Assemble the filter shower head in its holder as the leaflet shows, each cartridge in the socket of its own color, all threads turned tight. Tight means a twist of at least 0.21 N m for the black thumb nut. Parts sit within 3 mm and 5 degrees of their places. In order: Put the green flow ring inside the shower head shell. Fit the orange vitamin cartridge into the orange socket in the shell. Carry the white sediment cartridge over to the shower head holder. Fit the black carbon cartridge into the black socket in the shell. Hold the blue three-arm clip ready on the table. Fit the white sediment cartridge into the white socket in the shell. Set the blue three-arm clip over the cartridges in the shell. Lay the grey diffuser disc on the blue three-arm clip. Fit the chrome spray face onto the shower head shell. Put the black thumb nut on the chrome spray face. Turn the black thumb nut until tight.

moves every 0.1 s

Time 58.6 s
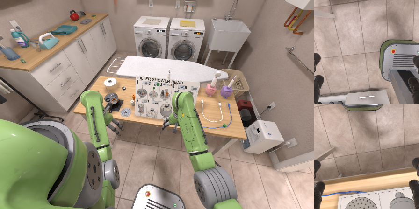C551 R529660334500600500405500532126t518426647i518574647m482574647r482426647e545612260 L432660337500600500595500467126t518574647i518426647m482426647r482574647e456620267

R501499499 L501499499
R504500499500502500500t500506500i500494500m500494500r500506500
R510501501500506500500t500512500i500489500m500489500r500511500 L500499499
R521504503500512500500i500489500m500489500r500511500
R534506506500519500500t500509499i500489499m500489499r500511499
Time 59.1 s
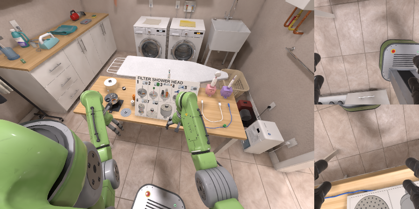C551 R534661335500600500409500541111t518437647i518564647m482564647r482436647e546613260 L432660337500600500595500467126t518574647i518426647m482426647r482574647e456620268

R544507509500525500500t500506500i500489500m500489500r500511500
R551508511501529500500t500505500i500489500m500489500r500511500
R554509511501531500500t500506500i500488500m500488500r500512500
R555510511500532500500t500507500i500489500m500489500r500511500
R554509511500532499500t500508500i500489500m500489500r500511500
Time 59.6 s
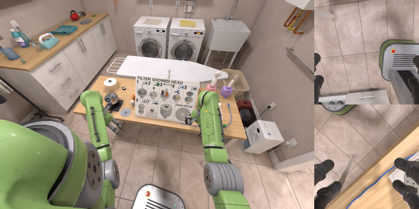C551 R563666341499600499447500585083t518447647i518546647m482546647r482454647e555616265 L432660337500600500595500468126t518574647i518426647m482426647r482574647e455620267

R554509511500532499500t500508500i500488500m500488500r500512500
R554509511501532499500t500508500i500488500m500488500r500512500
R554509512501532499500t500509500i500488500m500488500r500512500e522497516
R554509511501531499500t500509500i500488500m500488500r500512500
R555509511501531499500t500510500i500489500m500489500r500511500
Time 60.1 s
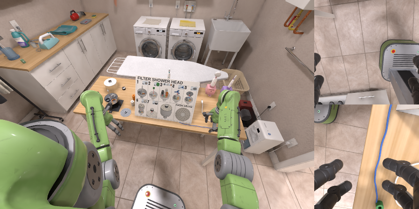C551 R591672347499600499502501600053t518461647i518529647m482529647r482471647e566616273 L432660337500600500595500468126t518574647i518426647m482426647r482574647e455620267

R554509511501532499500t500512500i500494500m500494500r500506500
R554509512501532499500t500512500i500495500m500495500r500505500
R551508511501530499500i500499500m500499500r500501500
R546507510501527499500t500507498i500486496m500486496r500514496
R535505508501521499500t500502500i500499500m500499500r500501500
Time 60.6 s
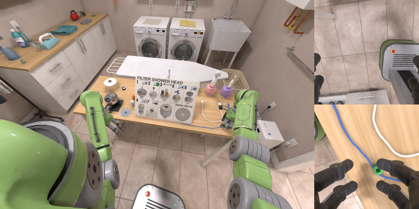C551 R618677353499600499554501584028t518475646i518519645m482519645r482481645e581610284 L431660337500600500595500468126t518574647i518426647m482426647r482574647e455620267

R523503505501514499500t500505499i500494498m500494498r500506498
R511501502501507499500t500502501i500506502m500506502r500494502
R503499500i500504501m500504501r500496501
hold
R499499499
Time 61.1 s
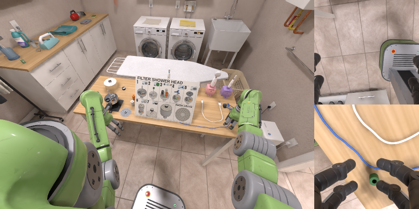C551 R622677354500600500561500579029t518477647i518522647m482522647r482478647e585607287 L431660337500600500595500468126t518574647i518426647m482426647r482574647e455620267

hold
hold
hold
R504499497500501500500
R509498495500503500500
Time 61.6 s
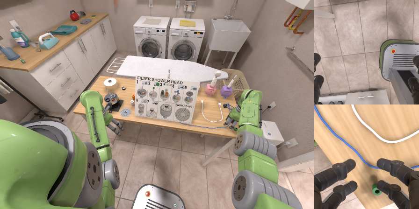C551 R624677354500600500562500578029t518477647i518523647m482523647r482478647e586606287 L431660337500600500595500467126t518574647i518426647m482426647r482574647e455620267

R518498492501507500500
R525498489501509500500
R529497488500510500500
R528496488500510500500
R521497490500507500500
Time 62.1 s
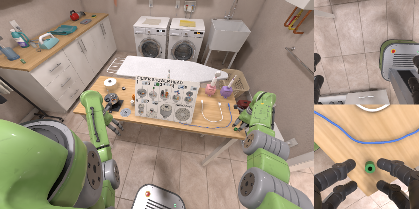C551 R636676349500600500574500567029t518477647i518523647m482523647r482478647e592604286 L431660337500600500595500468126t518574647i518426647m482426647r482574647e455620267

R513498494500504500500
R505498497
R501498498500501499500
hold
hold
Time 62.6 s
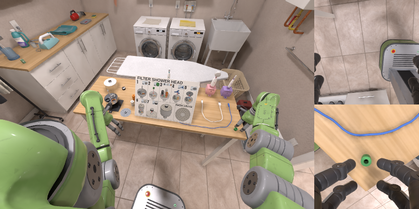C551 R639676348500600500576500565029t518477647i518523647m482523647r482478647e595602285 L431660337500600500595500468126t518574647i518426647m482426647r482574647e455620267

hold
R499499499
R498499499
R498498498
hold
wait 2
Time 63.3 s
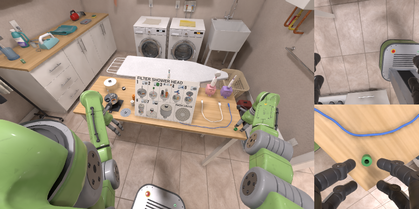C551 R639676348500600500576500565029t518477647i518523647m482523647r482478647e594603285 L431660337500600500595500468126t518574647i518426647m482426647r482574647e455620267

R501505496
R504512494
R505520493
R505523493
R502520494
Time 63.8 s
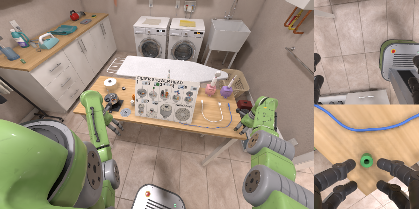C551 R641684345500600500576500565029t518477647i518523647m482523647r482478647e596603285 L431660337500600500595500468126t518574647i518426647m482426647r482574647e455620267

R500512497
R499505499
hold
hold
hold
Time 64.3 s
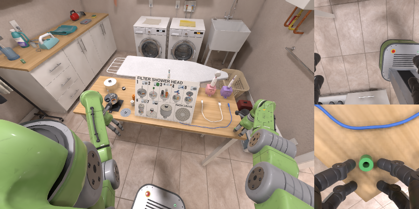C551 R641687345500600500576500565029t518477647i518523647m482523647r482478647e597602286 L431660337500600500595500468126t518574647i518426647m482426647r482574647e455620267

Rt500505500i500495500m500495500r500505500 Lt500494500i500506500m500506500r500494500
Lt500489500i500511500m500511500r500489500
Rt500505500i500495500m500495500r500505500 Lt500488500i500512500m500512500r500488500
Rt500505500i500495500m500495500r500505500 Lt500491500i500511500m500511500r500489500
Rt500504499i500495499m500495499r500505499 Lt500493500i500511500m500511500r500489500
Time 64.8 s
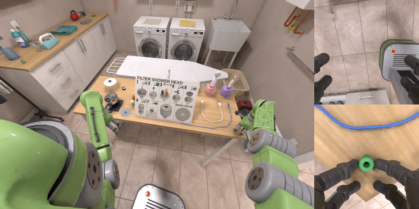C551 R641687345500600500576500565019t518483647i518518647m482517647r482483647e597602286 L431660337500600500595500468104t518560647i518440647m482440647r482560647e455620267

Rt500508497i500487496m500488496r500512496 Lt500495500i500511500m500511500r500489500
Rt500513494i500481491m500483492r500517492 Lt500495500i500511500m500511500r500489500
Lt500494500i500511500m500511500r500489500
Rt500513495i500481492m500491496r500509496 Lt500493500i500511500m500511500r500489500
Ri500483494m500493498r500507498 Lt500492500i500511500m500511500r500489500
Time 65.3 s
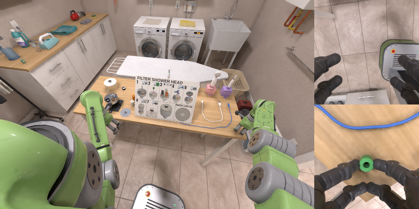C551 R641687345500600500576500565015t518485646i518516646m482506642r482494642e597602286 L431660337500600500595500468079t518551647i518457647m482457647r482543647e455620267

Ri500482493m500492497r500508497 Lt500491500i500512500m500512500r500488500
Rm500493497r500507497 Lt500491500i500512500m500512500r500488500
Rt500511496i500483494m500494498r500506498 Lt500491500i500512500m500512500r500488500
Rt500509497i500485495m500496499r500504499 Lt500491500i500505500m500505500r500495500
Ri500487495m500497499r500503499 Lt500488500i500506500m500506500r500494500
